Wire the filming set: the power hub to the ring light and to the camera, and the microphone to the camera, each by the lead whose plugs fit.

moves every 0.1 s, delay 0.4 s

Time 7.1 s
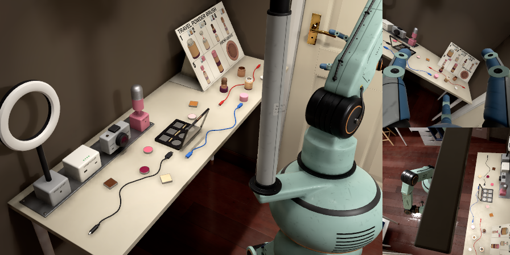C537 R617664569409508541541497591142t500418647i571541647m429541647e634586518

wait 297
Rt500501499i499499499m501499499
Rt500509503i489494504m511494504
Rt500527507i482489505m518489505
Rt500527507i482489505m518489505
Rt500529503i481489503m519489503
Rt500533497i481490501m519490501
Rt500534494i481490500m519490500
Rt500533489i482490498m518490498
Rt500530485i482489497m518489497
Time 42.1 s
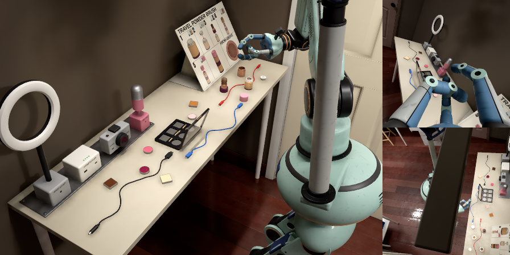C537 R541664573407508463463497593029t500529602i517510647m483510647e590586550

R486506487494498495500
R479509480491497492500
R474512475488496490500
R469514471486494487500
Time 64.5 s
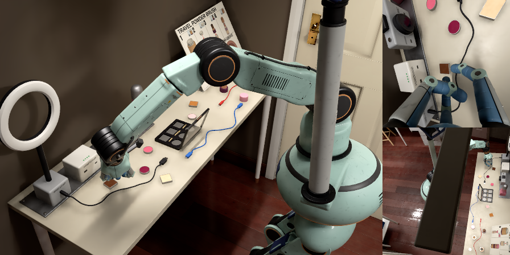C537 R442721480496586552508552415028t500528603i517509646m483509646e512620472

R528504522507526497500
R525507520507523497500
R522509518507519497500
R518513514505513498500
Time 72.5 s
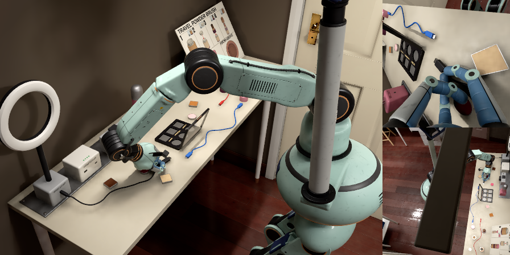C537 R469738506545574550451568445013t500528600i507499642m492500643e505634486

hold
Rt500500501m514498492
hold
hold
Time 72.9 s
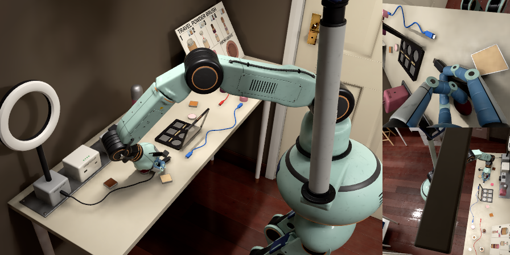C537 R469738506545574550451568445013t500528600i507497641m493498642e505634486

hold
hold
hold
Rt500500499m514498490
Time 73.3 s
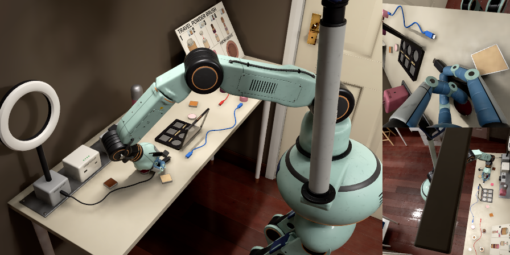C537 R469738506545574550451568445013t500528601i507498641m492498642e505634486

Ri484497489m517497489
hold
Rm516497490
Rt500500501i484498490
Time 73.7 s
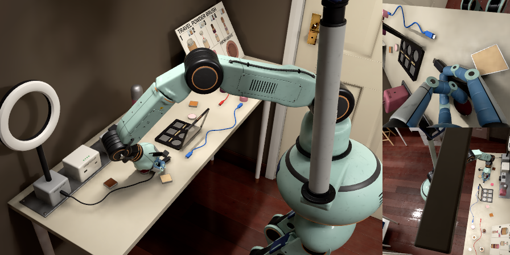C537 R469738506545574550451568445013t500528601i507498641m492498642e505634486

hold
Rt500500502
hold
hold
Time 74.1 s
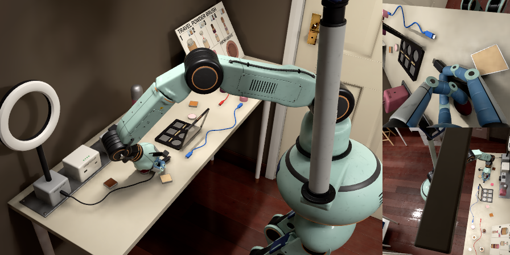C537 R469738506545574550451568445013t500528600i507497641m493497641e505634486

hold
hold
hold
hold
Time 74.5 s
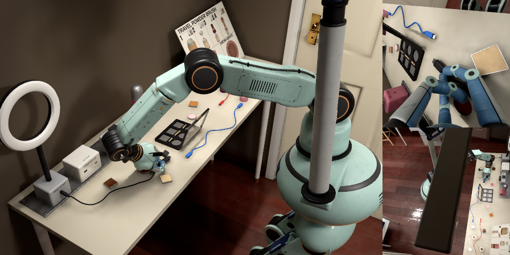C537 R469738506545574550451568445013t500528602i507497641m493497641e505634486

hold
hold
hold
hold
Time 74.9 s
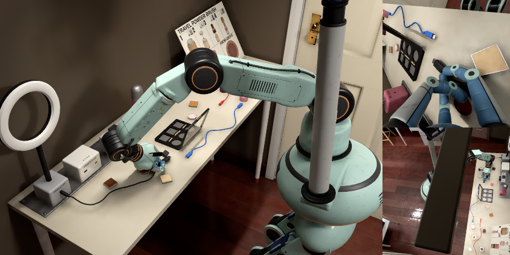C537 R469738506545574550451568445013t500528602i507497641m493497641e505634486

hold
hold
hold
hold
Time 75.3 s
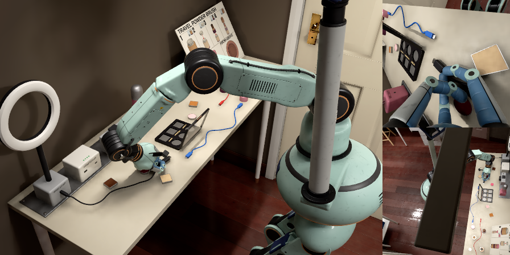C537 R469738506545574550451568445013t500528602i507497641m493497641e505634486

hold
hold
hold
R499495500
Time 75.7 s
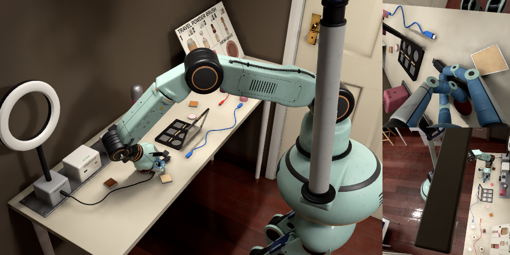C537 R469738506545574550451568445013t500528602i507497641m493497641e505634486

R499490500500499500500
R498486498500497500500
R497484497500495501500
R494482494501490502500
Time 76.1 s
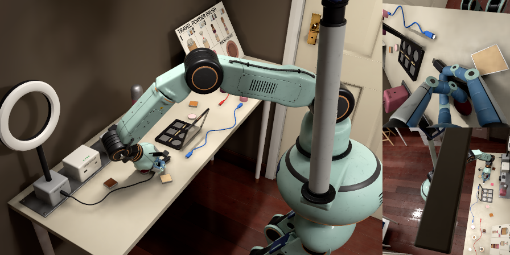C537 R469737506545574550451568445013t500528602i507497641m493497641e505634486

R491483491501485502500
R487485488501480503500
R485487487500476504500
R484489485500474504500
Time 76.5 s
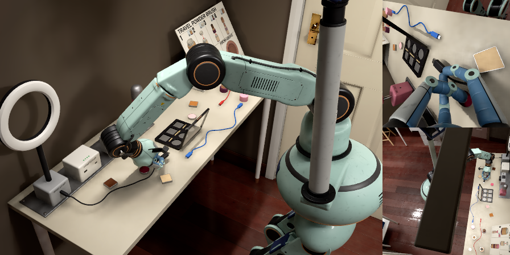C537 R468731505541574553453567442013t500528602i507497641m493497641e507628484

R482491483500472503500
R481494483500472502500
R480496483499472502500
R480498483499471502500
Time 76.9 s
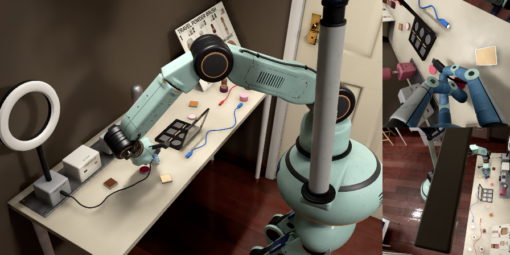C537 R462725500518575563471566431013t500528602i507497641m493497641e512618478

R479499483499471501500
R478500482499472501500
R478499482499472501500
R478499482499472500500
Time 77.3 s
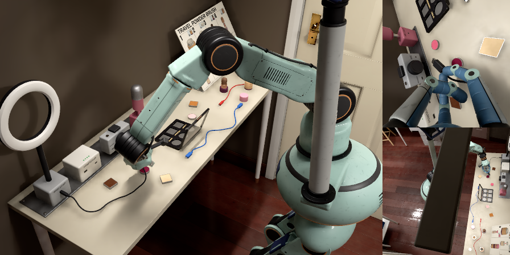C537 R451722492485575564504565424013t500528602i507497641m493497641e516612474

R477499483498473500500
R476500484498474501500
R477502487499477501500
R479506491500482500500
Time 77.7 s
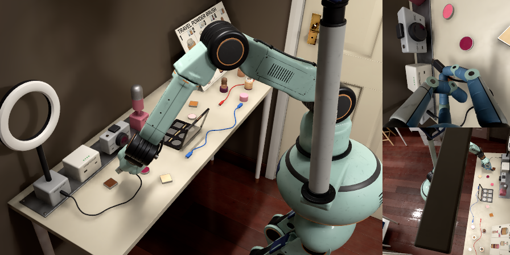C537 R442722485462576553531565430013t500528602i507497641m493497641e518609474

R480510496500487500500
R482512500499492501500
R486513503499496501500
R489511504
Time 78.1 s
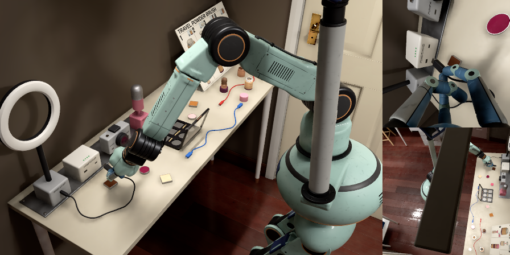C537 R432723478446576536554564445013t500528602i507497641m493497641e517610476

R492509504500499500500
R496505502
R499502501
hold
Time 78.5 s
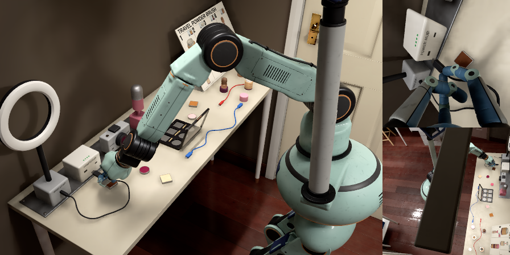C537 R424728477442576529559564451013t500528602i507497641m493497641e514615478

hold
hold
hold
hold
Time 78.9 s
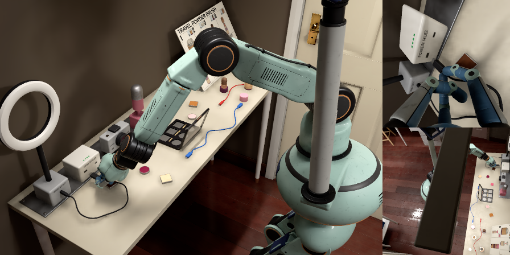C537 R423730478442576529560564451013t500528602i507497641m493497641e513617478

hold
hold
hold
hold
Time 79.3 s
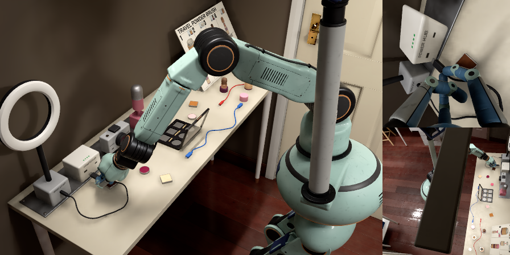C537 R423730478442576529560564451013t500528602i507497641m493497641e513617478

hold
hold
hold
hold
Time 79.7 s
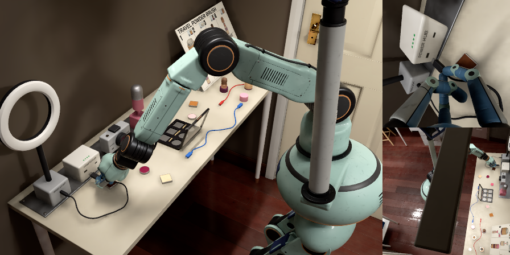C537 R423730478442576529560564451013t500528602i507497641m493497641e513617478

hold
hold
hold
hold
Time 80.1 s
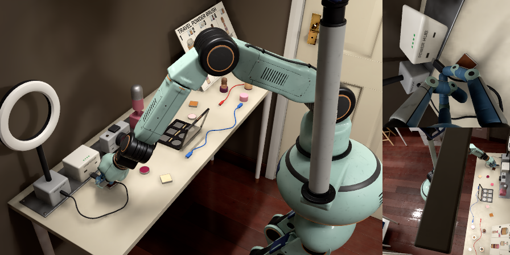C537 R423730478442576529560564451013t500528602i507497641m493497641e513617478

hold
hold
hold
hold
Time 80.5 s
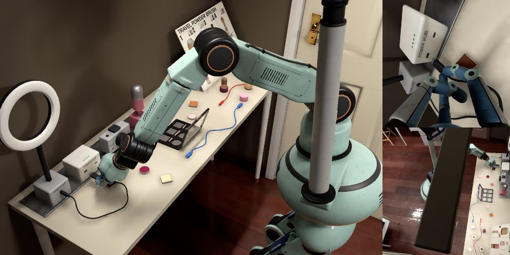C537 R423730478442576529560564451013t500528602i507497641m493497641e513617478

hold
hold
hold
hold
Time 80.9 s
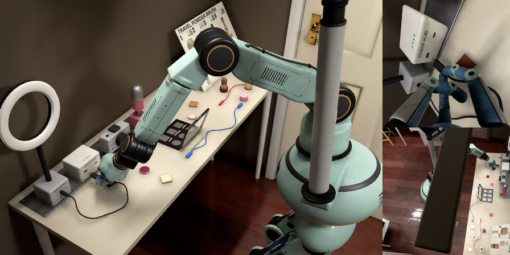C537 R423730478442576529560564451013t500528602i507497641m493497641e513617478

hold
R498499501497499500500
R497498503495498500500
R496498504494498500500
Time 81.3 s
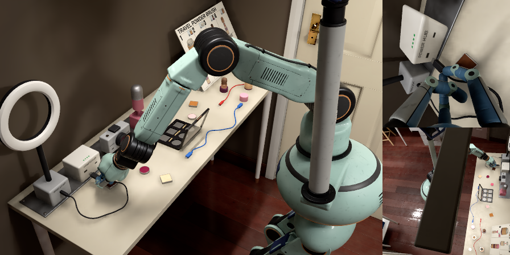C537 R423730478442576529560564451013t500528602i507497641m493497641e513617478

R496498504494498500500
R496499503
R497500502499499500500
hold
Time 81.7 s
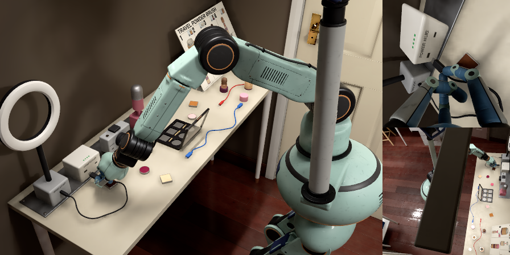C537 R422729479442578523561561449013t500528602i507497641m493497641e513615481

hold
hold
hold
hold
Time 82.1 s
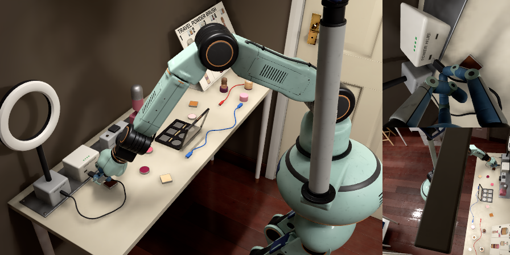C537 R420729480441578520561559448013t500528602i507497641m493497641e513615482

hold
hold
hold
hold
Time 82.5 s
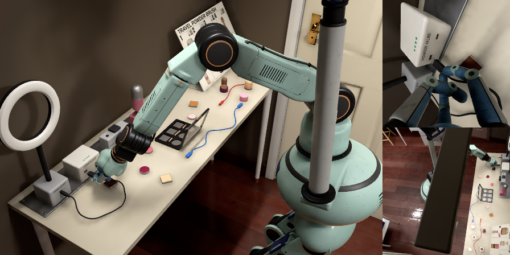C537 R420729480441578520562559448013t500528602i507497641m493497641e513615482

hold
hold
hold
hold
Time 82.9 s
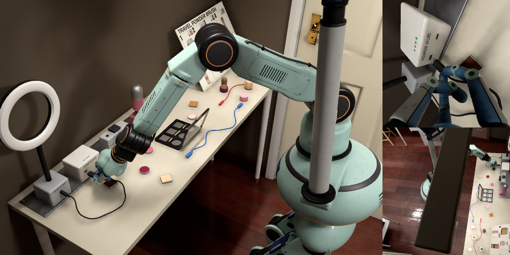C537 R420729480441578520562559448013t500528602i507497641m493497641e513615482

R500500501
R498500502
R497500503
R497500502
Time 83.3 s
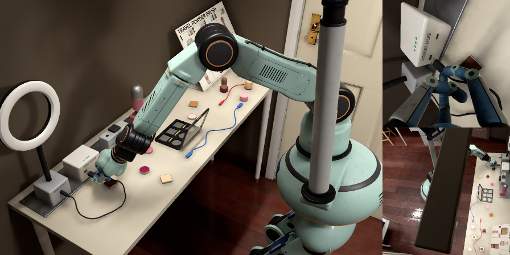C537 R420729480441578520562559448013t500528602i507497641m493497641e513615482

R497500502
R497500502
R497500502
R496499502
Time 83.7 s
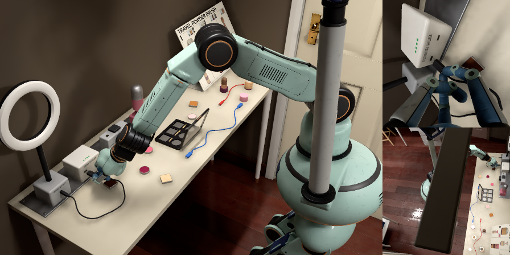C537 R419729481441578520561559448013t500528602i507497641m493497641e513616483

R496499503
R495499504
R494499504
R495500504
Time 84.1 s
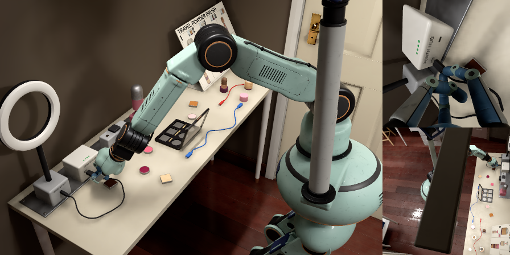C537 R418729481441579520562559448012t500528602i507497641m493498641e512616483

Ri484495489m515495489
Rt500500498
hold
hold
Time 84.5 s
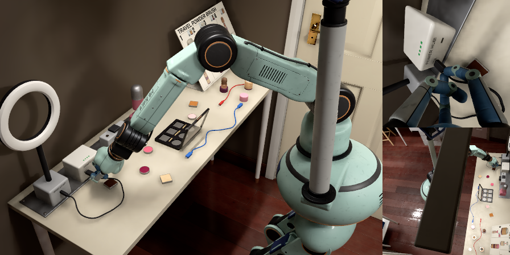C537 R418728482441579520562559448012t500528602i507500641m493500641e512617484

R494500505
R491500507
R489500509
R490500508
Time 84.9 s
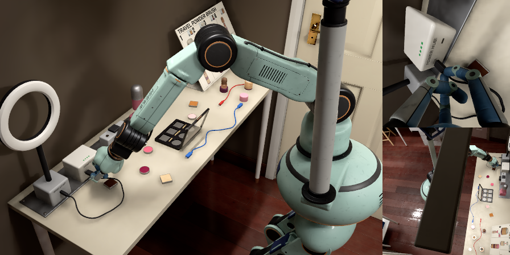C537 R418728482441579520562559448012t500528600i506500641m493500641e512617484

R491499508t500500502
hold
hold
Rt500500499
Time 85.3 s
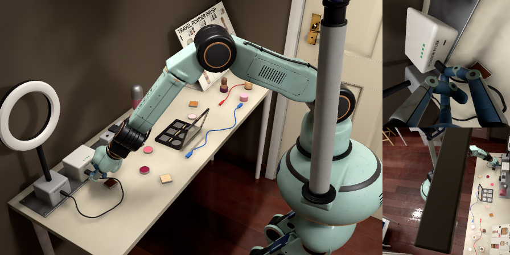C537 R416728483442579520562559448013t500528600i506502642m493503641e512617484

Rt500500498
hold
hold
R493502506
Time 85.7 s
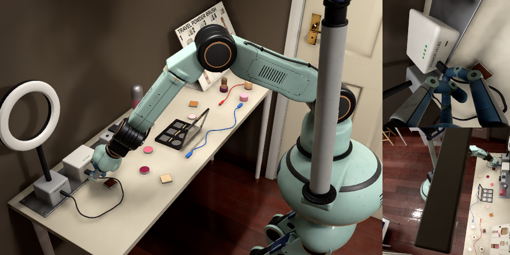C537 R416728483442579519562559448013t500528602i506504642m492504642e512617485

R496503503
R500504499
R503505497
R504504496t500500502
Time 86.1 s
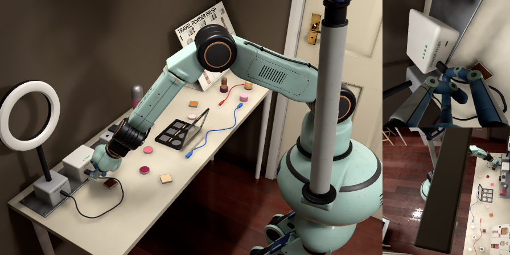C537 R416728483442579519562559448014t500528600i506504642m492504642e512617485

R503502497i484497490m516497490
Rt500500499i485499491m515499491
Ri485500491
hold
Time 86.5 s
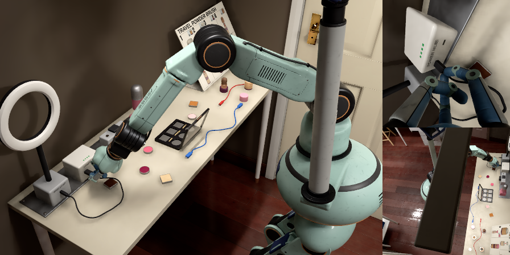C537 R417729482441578520562559448013t500528601i506497640m492497640e512617484

hold
R502499498t500500501i506504503m494504503
Ri509505501m491505501
Rt500500502m492505500
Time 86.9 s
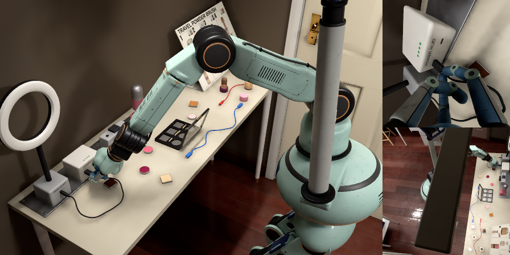C537 R417730482441578520561559448013t500528600i506496640m492496640e512617483

Rt500500502i510506502m490507503
Ri507508505m494508505
Ri503507505m498507505
Rt500500498i499505503m501504503
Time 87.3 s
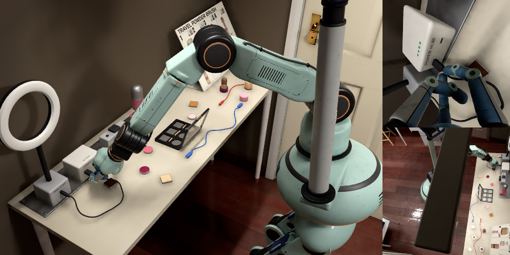C537 R418729481441578520561559448019t500528601i512499641m487499641e512617483

Rm502502501
hold
Rm502501500
hold
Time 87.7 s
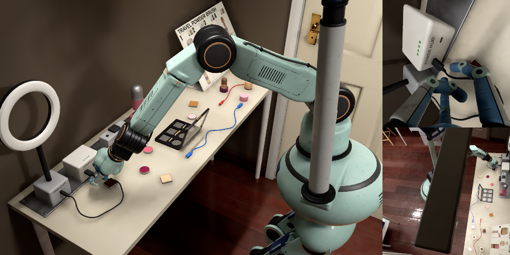C537 R418729481441578520562559448030t500528602i519508646m481508646e512617483

Rt500500501
hold
Rt500500502
hold
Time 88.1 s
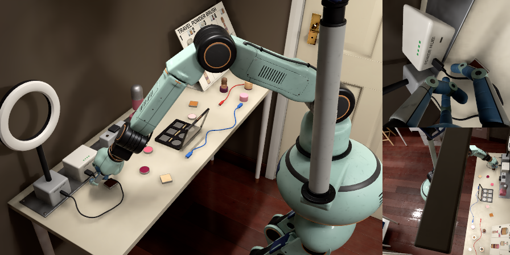C537 R418729481441578520562559448029t500528600i517509646m483510646e512617483

hold
R504496499
R508491499
R511486499500501500500
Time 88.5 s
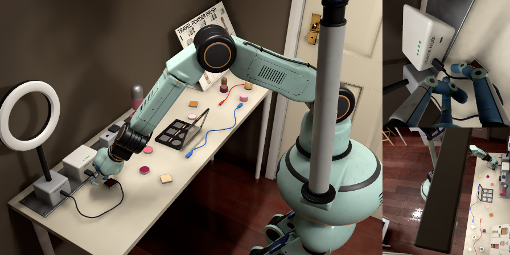C537 R418729482441578520562559448028t500528602i517509646m484510646e512617483

R515483501500502499500
R521479506500503499500
R525477512500505499500
R529476519499508499500
